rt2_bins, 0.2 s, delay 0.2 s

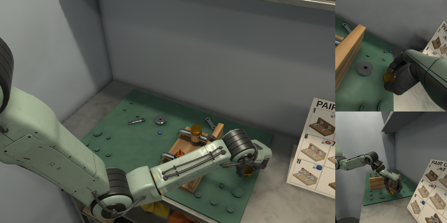R 615 -257 51, 0 1 -100, 99 -16 0, 31, tips 20 30 148, 30 81 150, 8 80 149, -13 51 68. Base. Camera 7 -443 841, 56 49 -66, 64 -77 -3

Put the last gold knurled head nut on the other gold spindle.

0 121 139 150 128 128 148 219 128 128 128 128 128 128 128 128 128 128 128 128 128 128 128
